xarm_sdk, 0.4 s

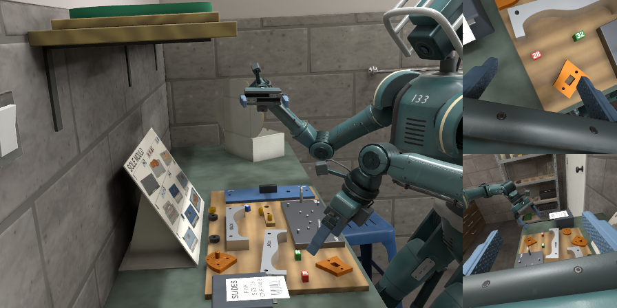R 475 -156 340, 0 100 -7, 100 1 6, 110. L 399 280 118, 43 -23 -87, -59 -80 -8, 110. Base. Camera 600 1147 547, -1 -97 -26, -100 3 -5
right.set_servo_cartesian([475.4, -156.0, 339.8, 141.6, -84.9, 128.7])
right.set_gripper_position(850)
left.set_servo_cartesian([399.1, 280.2, 117.8, -174.6, -28.7, -39.1])
left.set_gripper_position(850)
base.move(0.0, 0.0, 0.0)

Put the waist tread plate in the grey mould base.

right.set_servo_cartesian([475.5, -156.1, 339.8, 141.6, -84.9, 128.7])
left.set_servo_cartesian([360.9, 250.1, 61.6, -178.5, -18.6, -55.0])
base.move(-0.2, -0.1, 0.0)
